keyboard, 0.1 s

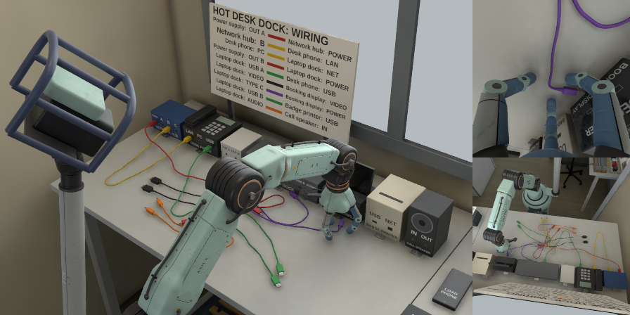R 203 1164 1267, 2 100 1, 65 -2 76, 53, tips 0 -36 146, 29 17 146, -29 17 147. Base. Camera 1179, -4 58 81, 100 7 0

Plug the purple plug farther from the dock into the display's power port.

> r2
